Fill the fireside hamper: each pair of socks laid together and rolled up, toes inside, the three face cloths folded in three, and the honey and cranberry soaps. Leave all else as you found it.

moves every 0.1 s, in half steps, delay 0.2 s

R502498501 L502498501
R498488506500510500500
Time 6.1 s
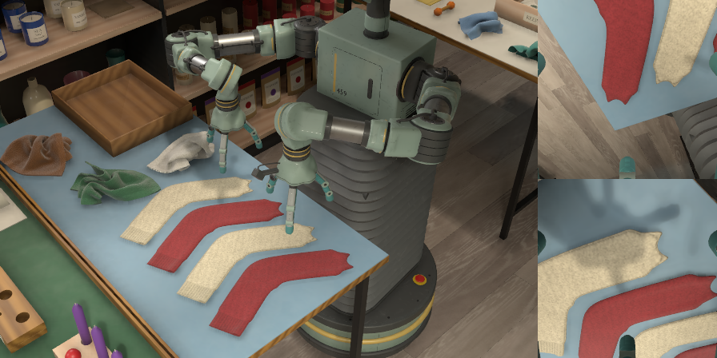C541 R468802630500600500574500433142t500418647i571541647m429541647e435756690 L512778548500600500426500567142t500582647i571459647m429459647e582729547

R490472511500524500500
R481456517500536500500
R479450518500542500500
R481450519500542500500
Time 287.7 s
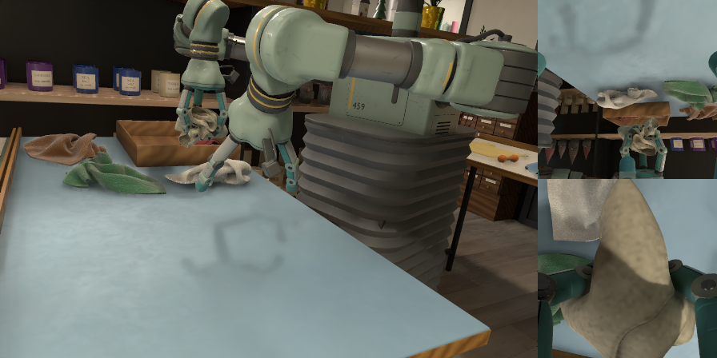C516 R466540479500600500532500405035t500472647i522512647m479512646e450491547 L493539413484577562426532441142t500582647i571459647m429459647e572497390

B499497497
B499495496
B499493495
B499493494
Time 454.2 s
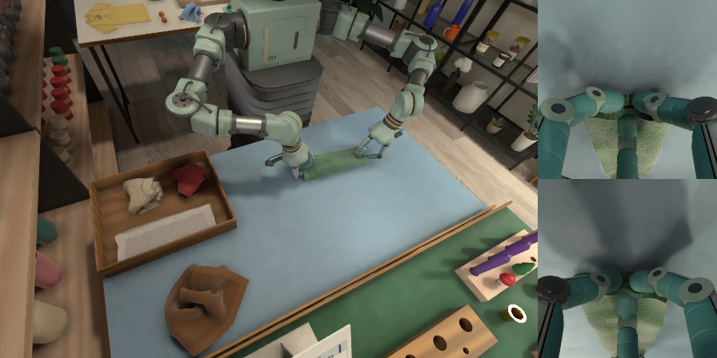C554 R542683392534593512515482597006t500488643i508505642m490506643e453620389 L603683413466593488573518434007t500512644i509495643m489494644e647617485

R500500502 Lt500493497
Ri487493493 L496502502
R500502502 Li487505493
Rt500510496m514492492 Lt500492496
Rt500510495 L496504502m515508491
Ri487493492
Rt500511495i486492492m515492491
hold
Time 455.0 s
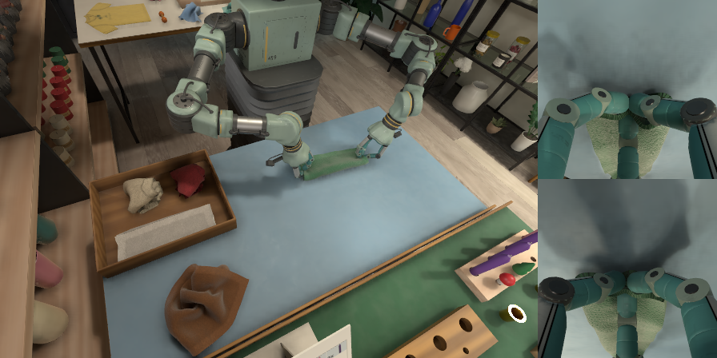C554 R543683392534593512515482597004t500489644i508504643m491505644e453620389 L602683413466593488573518434003t500510643i508498642m491496643e647617485

hold
Rt500511494i486492491m515491490
Rm516491490
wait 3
R500492502 L498494502
R500482502 L498484502
R502474502t500512494 L496474502
R500470502i485492491 L496470502t500494497i490504494m512506493
R500470504498500498500 L498468502t500498500i495500499m507503498
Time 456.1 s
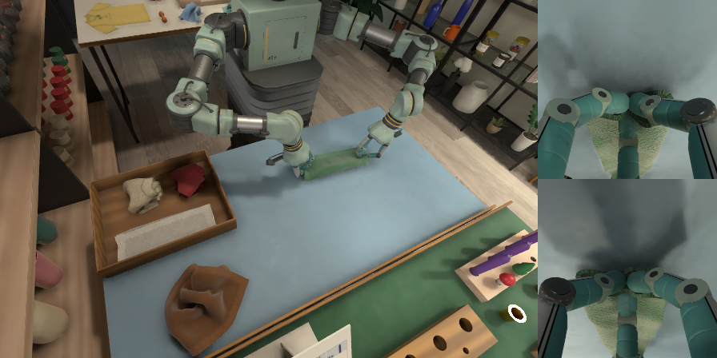C554 R543681392533593512515482597004t500489644i508504643m492505644e453620388 L602682413466593488573518434002t500509643i508498642m491496643e647616485

R498470504 L498468502t500500501i497499500m505501499
R500470502 L498468502t500499500m505502498
R500470500 L498470502t500498499i495500498m506502497
R500470502 L498470500
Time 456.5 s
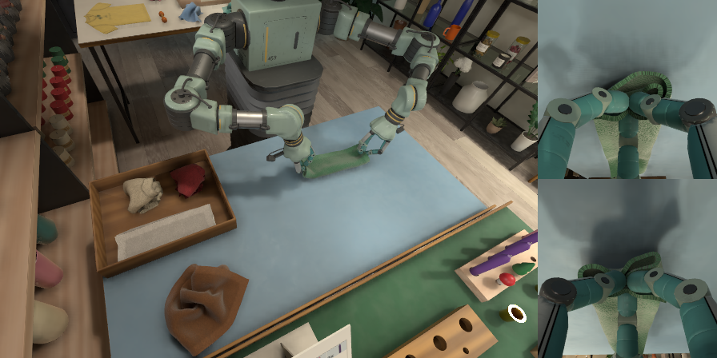C554 R543676392534593511515483597004t500490645i508504644m491505644e453617388 L602677413466593488573518434004t500510644i509498643m490496645e647614485

R500472502 L498472500
R498480502 L498480502
hold
hold
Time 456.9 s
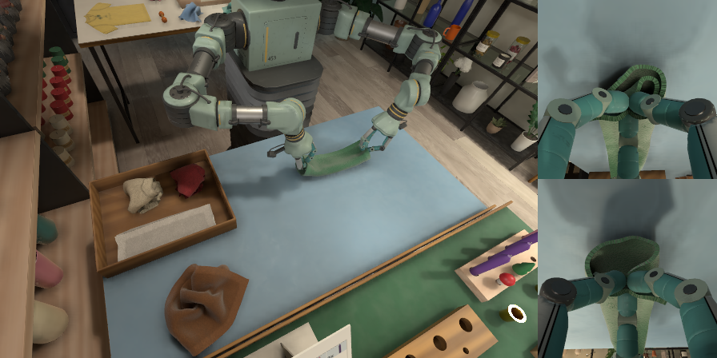C554 R543671392534593511515483597003t500490645i508504644m491505644e453614388 L602672413466593488573518434003t500510644i508498643m490496645e647611485

hold
R500484502 L500482502
R500468502 L500468502
R500456502500500500500 L498456502
R496454500 L496456502
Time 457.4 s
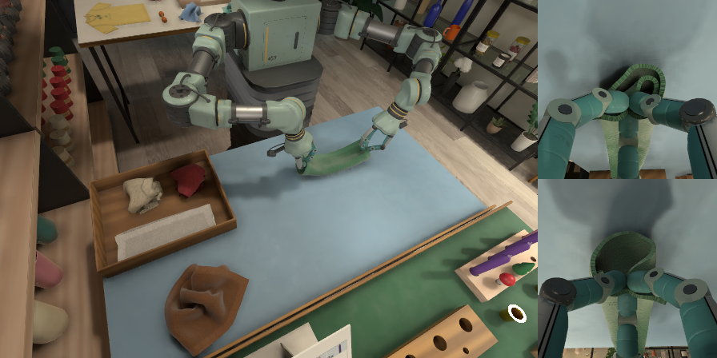C554 R543671392534593512515482597004t500490645i508504644m491505644e453614388 L602671413466593488573518434003t500510644i508498643m490496645e647610485

R488456491500498502500 L486456495500498498500
R479458483500496504500 L477456491502496496500
R471458474498494506500 L467458486502494494500
R467460474498494508500 L465458486502494494500
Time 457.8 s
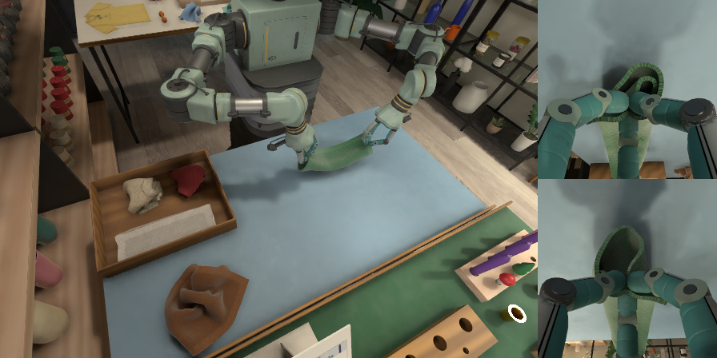C554 R543663392534593512515482597004t500490645i508504644m491505644e452609388 L601663413467593488573518434003t500510644i508498643m490496645e647606485

R468458472498494508500 L465458486502494494500
R469458474498494508500 L465456488502494494500
R469458474498494506500 L467458488502494494500
R469458474498494506500 L467458486502494494500
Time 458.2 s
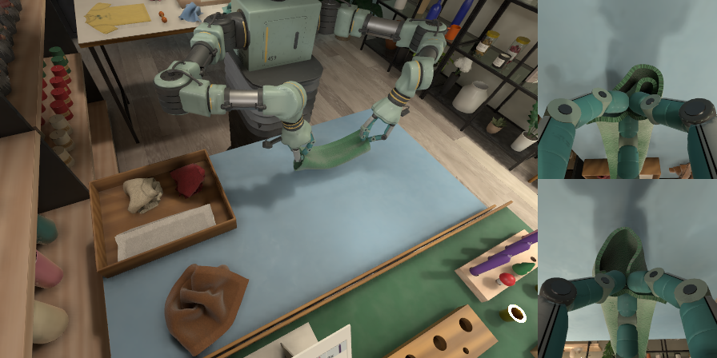C554 R538657387530595512512484598004t500490645i508504644m491505644e450603389 L596657410470595488576516437003t500510644i508498643m490496645e644601480

R469458474498494506500 L467458486502496494500
R471460474498494506500 L469458488502496494500
R481472485 L478472493
L490486497500498498500
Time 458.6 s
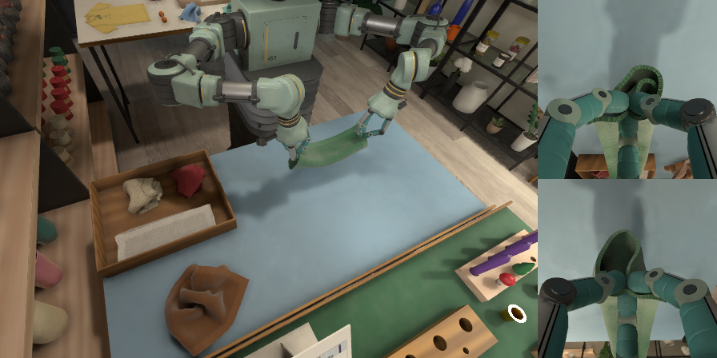C554 R532649382525596511509486599003t500490645i508504644m491505644e448597390 L590649407474596489579514440003t500510644i508498643m490496645e640596475

R500496502500500502500 L498496502
hold
hold
hold
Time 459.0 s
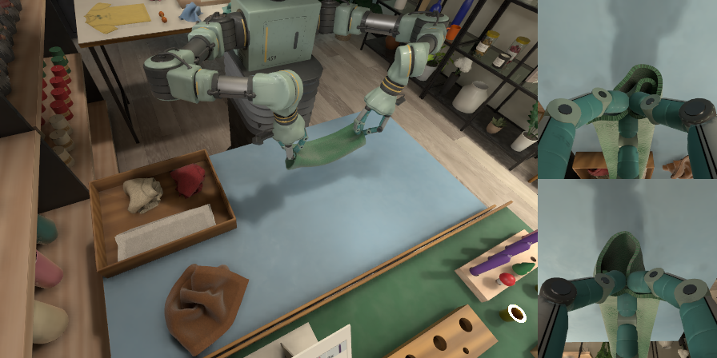C554 R529646379524597511508486599003t500490645i508504644m491505644e447595390 L587646406476597489580513441003t500510644i508498643m491495644e638593472

hold
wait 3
B500498500
B500493500
B501485500
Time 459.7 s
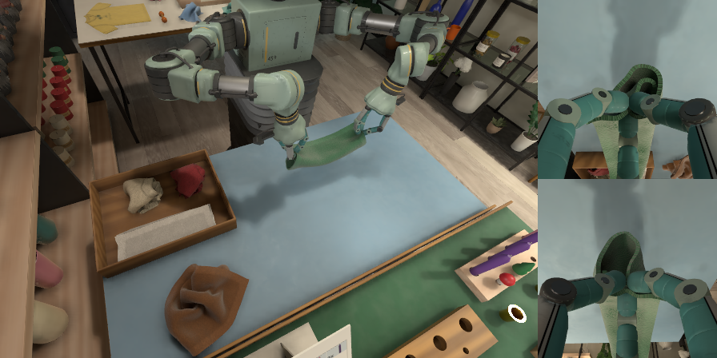C554 R530646379523597511508487599003t500490645i508504644m491505644e448595390 L587646406476597489580513441003t500510644i508498643m491495644e638593472

B501476500
B502468501
R490500497500500498500 B502460501
B502453501
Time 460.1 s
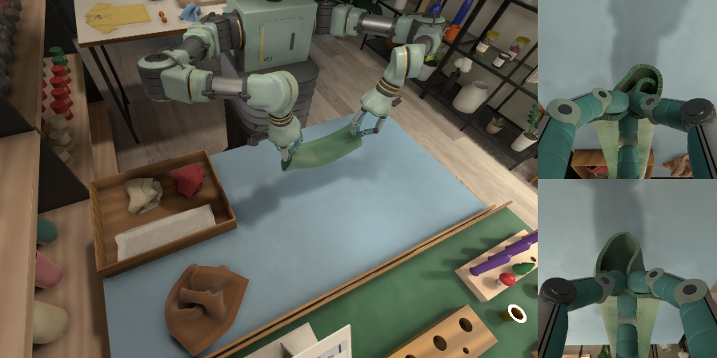C554 R524646376523597511508487599003t500490645i508504644m491505644e443595387 L581646403476596489580513441003t500510644i508498643m491495644e633593470

B502447500
B503442501
B503437501
B503433501
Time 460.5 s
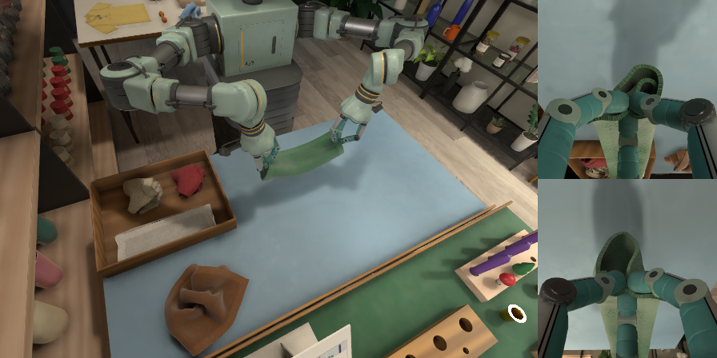C554 R506646367523597511507487599003t500490645i508504644m491505644e426595379 L564646394476596489580513441003t500510644i508498643m491495644e617593461

B504429501
B504427501
B504426501
B503427501
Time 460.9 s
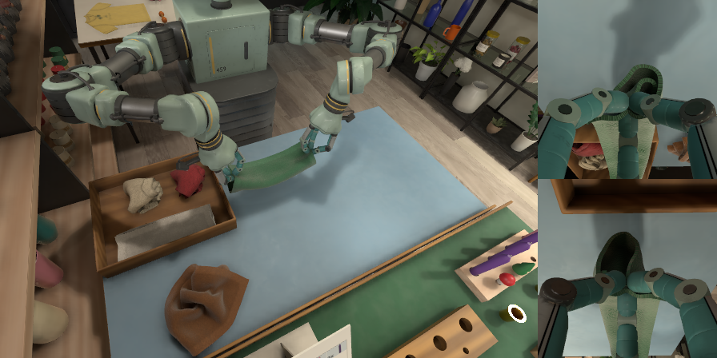C554 R482646354523597511507487599003t500490645i508504644m491505644e403595366 L539646381476596489580513442003t500510644i508498643m491495644e593593449

R500496504 B503428501
B503429501
B503432501
B503436501
